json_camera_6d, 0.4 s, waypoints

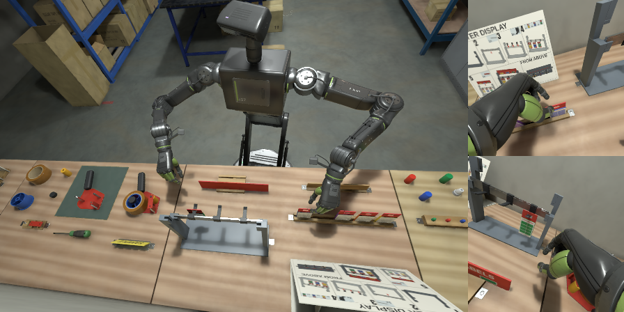R -237 99 988, 40 72 56, -14 66 -74, 10, tips 15 29 124, 15 64 126, 6 43 74, -10 40 66, -22 39 60. L 299 191 868, -29 53 79, 1 -83 56, 8, tips 15 -30 124, 15 -63 125, 6 -44 75, -10 -40 66, -21 -39 60. Base. Camera 1011, -13 -55 -83
{"right": {"position": [-0.237, 0.099, 0.988], "rotation": [0.905, -0.219, -0.365, -0.140, 0.658, -0.740], "gripper": 0.010, "thumb": [0.015, 0.029, 0.124], "index": [0.015, 0.064, 0.126], "middle": [0.006, 0.043, 0.074], "ring": [-0.010, 0.040, 0.066], "little": [-0.022, 0.039, 0.060]}, "left": {"position": [0.299, 0.191, 0.868], "rotation": [-0.956, -0.176, -0.236, 0.014, -0.827, 0.562], "gripper": 0.008, "thumb": [0.015, -0.030, 0.124], "index": [0.015, -0.063, 0.125], "middle": [0.006, -0.044, 0.075], "ring": [-0.010, -0.040, 0.066], "little": [-0.021, -0.039, 0.060]}, "base": [0.000, 0.000, 0.000]}

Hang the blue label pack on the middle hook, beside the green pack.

{"right": {"position": [-0.237, 0.098, 0.988], "rotation": [0.905, -0.219, -0.365, -0.140, 0.657, -0.740], "gripper": 0.009, "thumb": [0.015, 0.030, 0.125], "index": [0.015, 0.064, 0.126], "middle": [0.006, 0.044, 0.075], "ring": [-0.010, 0.040, 0.066], "little": [-0.021, 0.039, 0.060]}, "left": {"position": [0.306, 0.193, 0.869], "rotation": [-0.956, -0.175, -0.235, 0.013, -0.827, 0.562], "gripper": 0.008, "thumb": [0.015, -0.030, 0.124], "index": [0.015, -0.064, 0.126], "middle": [0.006, -0.044, 0.075], "ring": [-0.010, -0.040, 0.066], "little": [-0.021, -0.039, 0.059]}, "base": [0.000, 0.000, 0.000]}
